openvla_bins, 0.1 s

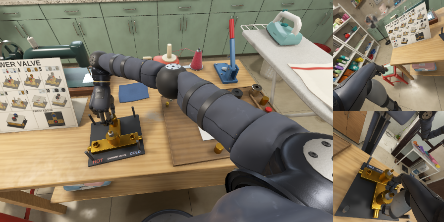R -230 25 641, 0 65 76, -4 76 -65, 42, tips 14 18 124, 24 75 125, 7 76 125, -10 40 66, -21 39 59. L -524 257 149, 0 64 76, 65 58 -49, 96, tips 15 12 123, 21 -106 124, 4 -106 125, -13 -107 122, -28 -104 102. Base. Head -30 50. Camera 593, 0 -64 -77

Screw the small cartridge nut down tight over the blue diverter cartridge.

127 128 128 128 128 128 111 128 128 128 128 128 128 128 128 128 128 128 128 128 128 128 128 128 128 128 128 128 255 128 128 128 128 128 128 128 128 128 128 128 128 128 128 128 128 128 128 128 128
